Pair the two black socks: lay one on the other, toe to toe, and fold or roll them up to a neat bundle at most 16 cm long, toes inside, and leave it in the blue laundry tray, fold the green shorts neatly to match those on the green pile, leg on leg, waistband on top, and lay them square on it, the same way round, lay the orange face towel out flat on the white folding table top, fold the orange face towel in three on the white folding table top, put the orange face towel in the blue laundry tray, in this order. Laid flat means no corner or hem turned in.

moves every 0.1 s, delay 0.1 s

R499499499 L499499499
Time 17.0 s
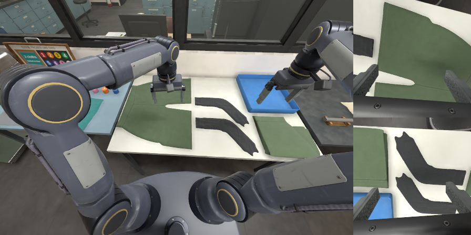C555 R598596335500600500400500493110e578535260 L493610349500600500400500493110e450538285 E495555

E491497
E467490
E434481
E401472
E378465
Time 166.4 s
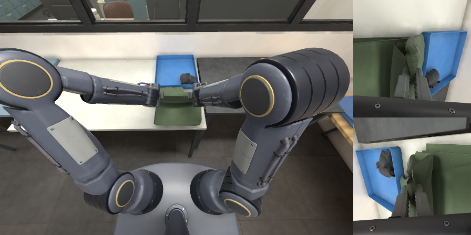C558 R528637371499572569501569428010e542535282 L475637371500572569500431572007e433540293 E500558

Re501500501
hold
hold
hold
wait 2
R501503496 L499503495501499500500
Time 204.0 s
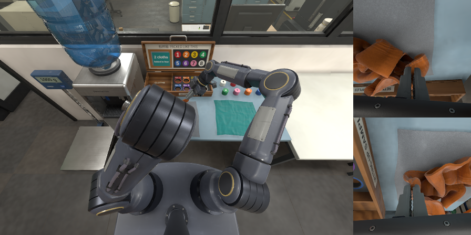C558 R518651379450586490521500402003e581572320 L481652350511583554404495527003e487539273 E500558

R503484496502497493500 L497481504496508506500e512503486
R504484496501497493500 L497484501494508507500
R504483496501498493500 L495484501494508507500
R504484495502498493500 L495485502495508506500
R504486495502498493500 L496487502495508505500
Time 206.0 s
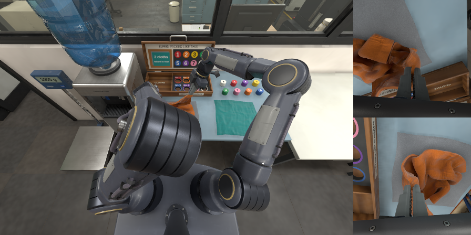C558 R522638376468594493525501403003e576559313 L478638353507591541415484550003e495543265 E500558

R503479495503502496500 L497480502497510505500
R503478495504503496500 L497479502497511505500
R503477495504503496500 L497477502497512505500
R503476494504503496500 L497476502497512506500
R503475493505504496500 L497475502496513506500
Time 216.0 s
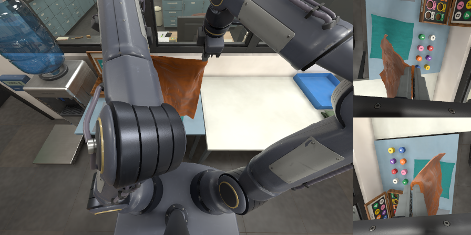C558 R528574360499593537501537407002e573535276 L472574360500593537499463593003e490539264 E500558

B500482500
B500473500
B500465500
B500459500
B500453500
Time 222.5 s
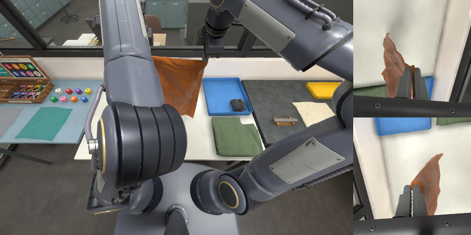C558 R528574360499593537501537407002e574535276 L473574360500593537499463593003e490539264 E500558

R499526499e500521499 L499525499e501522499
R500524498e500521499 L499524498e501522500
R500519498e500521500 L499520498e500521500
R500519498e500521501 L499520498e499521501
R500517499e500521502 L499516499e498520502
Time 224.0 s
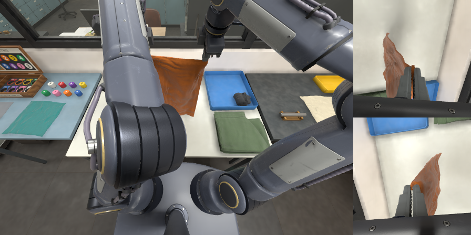C558 R528574360499593537501537407002e573535276 L473574360500593537499463593003e490539264 E500558

R499500504501500500500 L499499504501500500500
R499499508502500500500 L499499507502500500500
R500499510503500500500 L498499510503500500500
R500499513504500500500 L498499513504500500500
R499499516504500500500 L498499515505500500500
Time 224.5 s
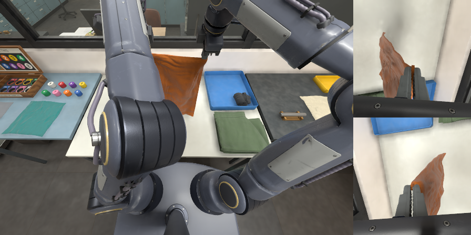C558 R528573366499591542500542409002e573535278 L472574366500591541499459591003e490540267 E500558

R499499519505500500500 L498499518505500500500
R499499521506500499500 L498499521506500500500
R499499524506500500500 L498499524507500500500
R499499526507500500500 L498499525507500500500
R499499528507500500500 L498499527507500501500
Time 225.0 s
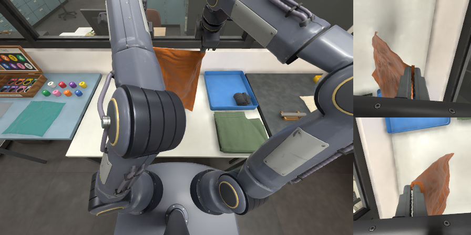C558 R528573377499587549501549413002e571537284 L472574377500587550499450587003e490541274 E500558

R499499530508500500500 L498498529508500501500
R499499532508500500500 L498498531508500500500
R499498532509500500500 L498498532508500500500
R499498533509500500500 L498498533509500500500
R499499533509500499500 L498498533509500500500
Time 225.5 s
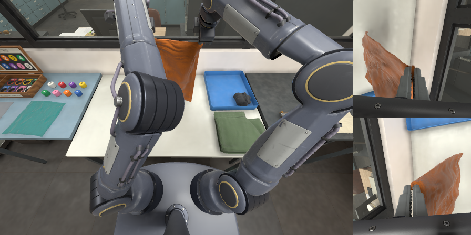C558 R527573397499578562501562422002e567540292 L471573396499578562499438578003e490545284 E500558

R499499533508500499500 L498499533509500500500
R499499533508500500500 L498499533508500500500
R500499534507500500500 L499499533508500500500
R500500532507500500500 L498499531507500500500
R500500531507500500500 L498500531507500500500
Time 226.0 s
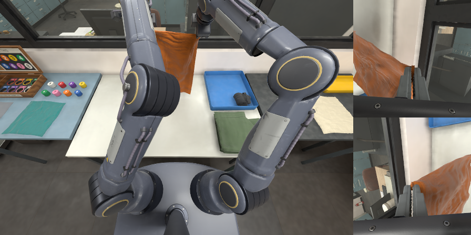C558 R527574415499570572501572430002e563545302 L471573414499570572499428570003e488550296 E500558

R500500529506501500500 L498500530506500500500
R500500528506501500500 L499500528506500500500
R499500527506500500500 L499500527506500500500
R500500524505500500500 L499500524505500500500
R500500521505500500500 L499500521505500500500
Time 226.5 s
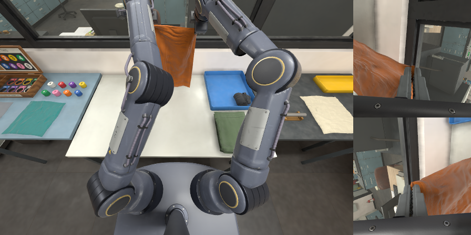C559 R527574429499563578501578437002e558553311 L471574429499563578500422563003e484557307 E500558

R500500519505500500500 L499500519505500500500
R500500517504500500500 L499500517504500500500
R500500514503500500500 L499500514503500500500
R500500511502501500500 L498501511503500500500
R500499507502501500500 L499499507
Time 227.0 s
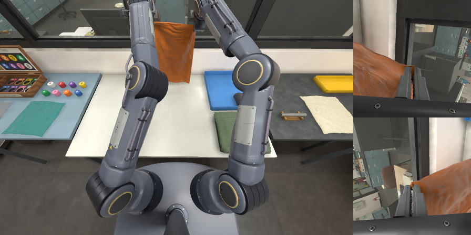C559 R527575437499559581501581441002e553559318 L471575436499558581500419558003e481562314 E500558

R500499504 L499499504
R500499501501500499500 L499499502501500500500
hold
hold
hold
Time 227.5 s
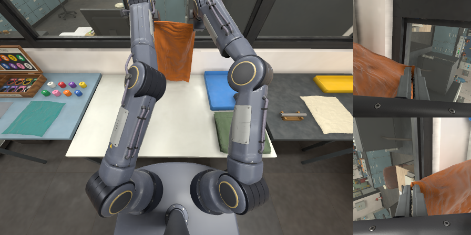C559 R527575439499558582501582442002e552560319 L471575438499558582500418558003e480564315 E500558

hold
hold
hold
hold
hold
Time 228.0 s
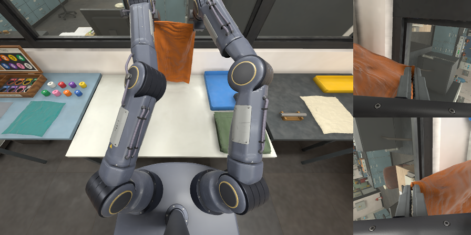C559 R527575439499558582501582442002e552560319 L471575438499558582500418558003e480564315 E500558

hold
hold
hold
hold
hold
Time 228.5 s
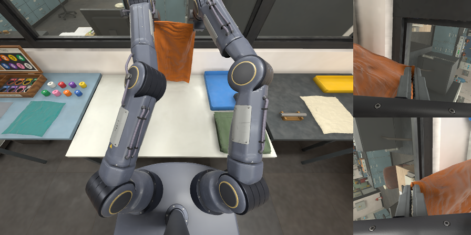C559 R527575439499558582501582442002e552560319 L471575438499558582500418558003e480564315 E500558

hold
hold
hold
hold
hold
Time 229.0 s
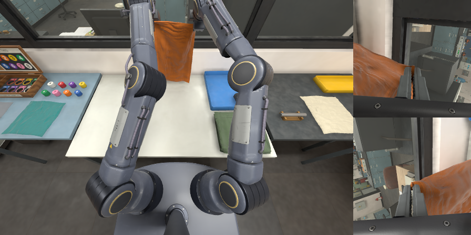C559 R527575439499558582501582442002e552560319 L471575438499558582500418558003e480564315 E500558

hold
hold
hold
hold
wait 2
R501506494500500500500 L500506493499500500500
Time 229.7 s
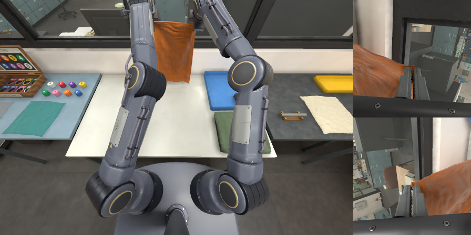C559 R527575439499558582501582442002e552560319 L471575438499558582500418558003e480564315 E500558

R501512489498500500500 L500512488498500500500
R501514485 L500513485498500500500
R500514483498500500500 L499513484498499500500
R500513481497500500500 L499512482498499500500
R501511480497500500500 L499510480498500500500e508490484
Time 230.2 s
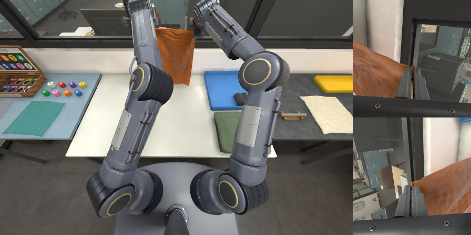C559 R527582432499561580501580439002e558554313 L471582431499561579499421561003e486560308 E500558

R501510478497500500500 L500509478498500500500e507488483
R501509477 L500509476497500500500
R501510476498500499500e510490487 L500510476
R500511476497500499500 L499511476498500500500
R501513476497501500500 L499513476497500500500
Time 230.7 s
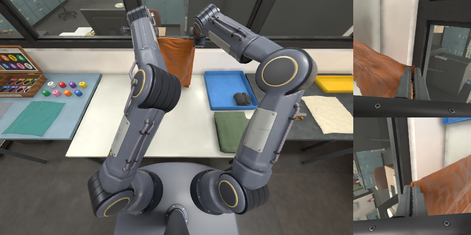C558 R527588420499564577501577436002e563548305 L471588420500564577499423564003e490553298 E500558

R500514476497500500500 L500514476497500500500
R500516476497500499500 L500516477497500501500
R501517477497500499500 L500516477497499500500
R500518476497500500500 L499518476497499500500
R500518476 L499518476497500500500
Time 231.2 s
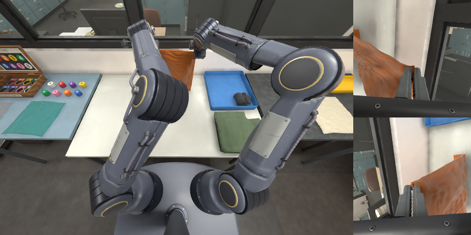C558 R527597408499568573501573432002e566543298 L471597407499568574499426568003e494550289 E500558

R500519476498500500500 L499519476
R500519476497500499500 L500519476498500500500
R501521476497501499500 L500521476497500500500
R500521477498500500500 L499520477
R500522476498500500500 L499521477498500500500
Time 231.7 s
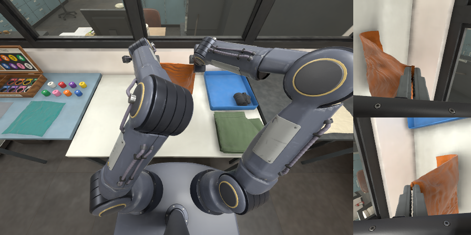C558 R527609395499571571501571429002e567540292 L471609394500571571499429571003e494546281 E500558

R501522476497500500500 L500522476497500500500
R500522477 L500523476e497495491
R500523477498500499500 L500523477498499500500e495494491
R500524476497500499500 L499523476497499500500
R501524476 L499523476497500500500
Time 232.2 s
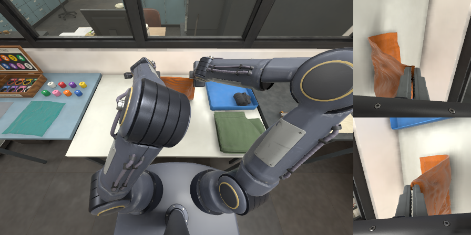C558 R528621384499574568501568426002e567538288 L471620383499573568499432573003e492543276 E500558

R500523477498500500500 L500524477498500500500
R500523477498501500500 L499524477498500500500
R500524477497501500500 L499524477497500500500
R501523477 L499523477
R501523477498500500500 L500523477498500500500
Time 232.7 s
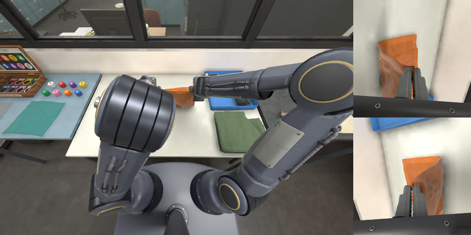C558 R528634372499576565501565424002e565537288 L472634371499576565499435576003e485539274 E500558

R500523477498500500500 L499523477498500500500
R500524477498500499500 L499524477498500500500
R500523478498500499500 L499523478498500500500
R501523478498500500500 L499522478498500500500
R501522478498500500500 L500522478498500500500
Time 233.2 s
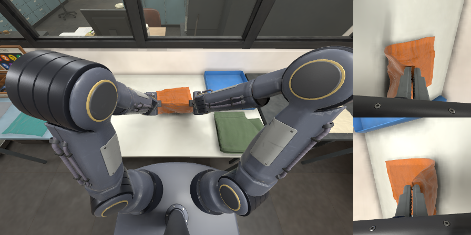C558 R528646360499578563501563422002e563538290 L472646359499578563500437578003e461534282 E500558

R501521478 L501522479498500499500
R501521479498500500500 L500522479
R501522479498500500500 L499522479498500500500
R501521480 L500522480498500500500
R501520480499500500500 L500521481498500500500e503509519
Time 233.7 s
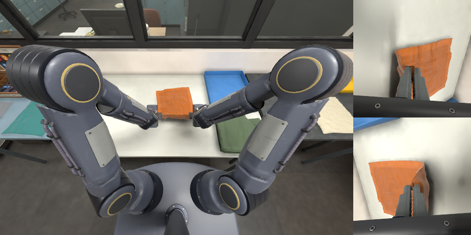C558 R528658350499580561501561420002e562542298 L472658349499580561499439580003e455538292 E500558

R501520481498500500500 L500521481e505510519
R501520482 L500521481e505512520
R500520482 L500520481499500500500e505514521
R500518483 L500519483e505514522
R501517484 L500519484e508516523
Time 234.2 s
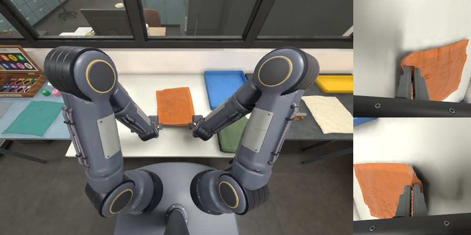C558 R528669340499581559501559419002e560550308 L472668340499580559500441580003e457544302 E500558

R501517485 L500518485e509517522
R501517485 L499517484e509518521
R501516485 L499516485e509518519
R501515486 L500515486e509518518
R501514486 L500514486e510519517
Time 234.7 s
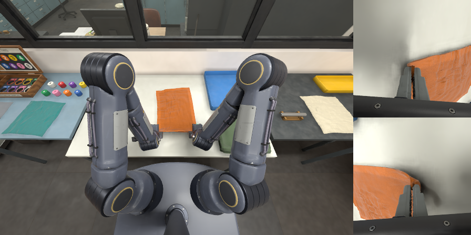C558 R528677333499581559501559419002e556560319 L472677332499581559500441581003e463554313 E500558

R500512487 L500513487e510518516
R500507492 L499508491e506511510
Le501503503
R501501498
hold
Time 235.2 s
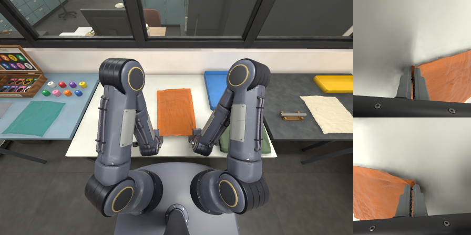C558 R528681330498580560501560420002e554565323 L472681329499581559500441581003e465560318 E500558

R501501499499501499500
R501501499499501499510 L500499499499499500510
R501500499 L500499499499499500509
R501500499499500500522 L500499499500500500521
R501500499 L499498499
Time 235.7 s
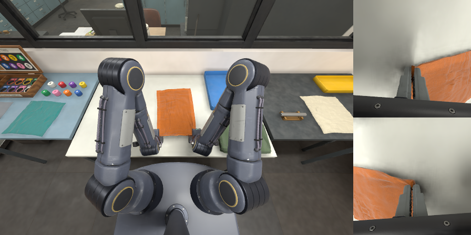C558 R528681329499581559501559419012e554565323 L472681329499581559499441581006e465559317 E500558

R500499500
hold
hold
R500499499
hold
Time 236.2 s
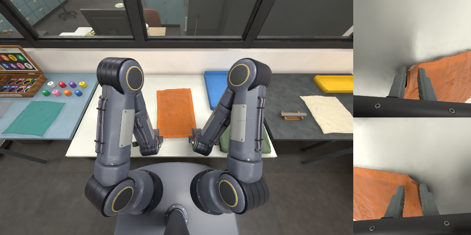C558 R528681329499581559501559419024e554564322 L472680329499581559499441581024e465559317 E500558

hold
hold
R511499498 L491499498
R522499497500500500504 L482499496500500500504
R524499497 L479499496
R520498498499500499509 L481498498499500501509e483498501
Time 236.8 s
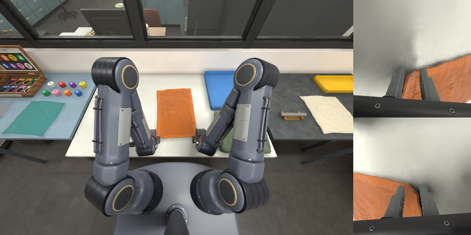C558 R535680329499581559501559419028e561564321 L466680328499581559499441581024e459559318 E500558

R517493502495500495500 L483493502495500504500e491479482
R513487506490501491505 L485487505489499508507e500462463
R508481509488502490500 L488481508487498509500e510458451
R505479511488501491500e471459456 L491478511488498508500e524466450
R503479514489501493505e466467458 L495479513489499506504e536477454
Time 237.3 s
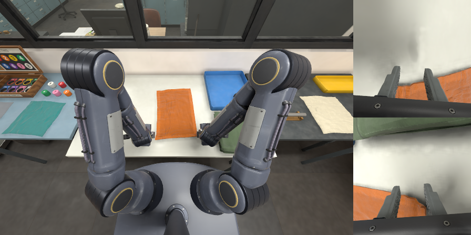C558 R542672333513590542507542409043e557546305 L458672332486590542504458591043e461543300 E500558

R500482514491501497500 L499483513490499502500e547490464
R499485514492501500500e497489483 L502486514492500500500e563503470
R500487515492501501504e516496493 L502487516493500499504e570515476
R499486518491501503500e529501499 L501484519492499498500
R499485521490501504504e534505504 L500483522491499496504
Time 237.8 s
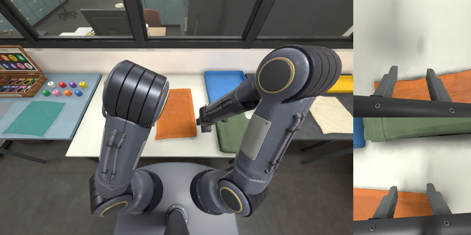C558 R542665342512595529505529404047e558540296 L459665341487595529504471596047e490546285 E500558

R498485523490500504500 L499484523490499495500
R497486524490500504503 L498486524490499495504
R497487524490500504500 L499488524490499496500
R498489524491501504503 L499489525491499496503
R498491524492501504500 L500491524492499496500
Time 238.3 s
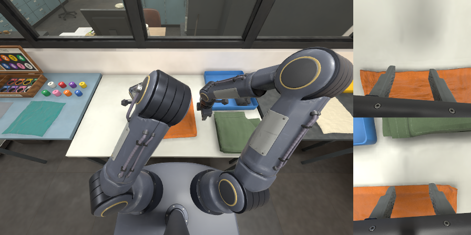C558 R541658355505599511502511401057e569546301 L459658354495599511500489599058e494553294 E500558

R498492524492500504503 L500493523493499496500
R498494523493500503500 L500494522493499496500
R498496518495500502500 L499496518494499497500
R499497509497500501500 L499498510
R500499502 L500499502500500499503
